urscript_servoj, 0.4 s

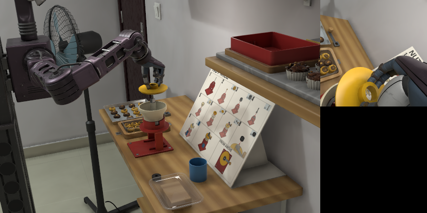R joints 92 85 -71 112 98 -72 0, 431 -321 239, 1 0 -100, 88 48 1, 28, tips 12 19 104, 20 60 105, 5 60 105, -8 35 48, -18 35 43. Torso joints 627. Base. Camera 54 -1596 666, 28 89 -36, 95 -32 -6
servoj([1.5998, 1.4872, -1.2373, 1.9576, 1.7161, -1.2542, -0.0055])
rq_move(165)
set_thumb([0.012, 0.019, 0.104])
set_index([0.020, 0.060, 0.105])
set_middle([0.005, 0.060, 0.105])
set_ring([-0.008, 0.035, 0.048])
set_little([-0.018, 0.035, 0.043])
set_torso([0.627])
set_base([0.000, 0.000, 0.0000])

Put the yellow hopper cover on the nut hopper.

servoj([1.5286, 1.5360, -1.2764, 1.9865, 1.7119, -1.1561, -0.0587])
rq_move(212)
set_thumb([0.014, 0.040, 0.098])
set_index([0.019, 0.049, 0.102])
set_middle([0.005, 0.049, 0.101])
set_ring([-0.008, 0.034, 0.048])
set_base([0.000, 0.000, -0.0001])
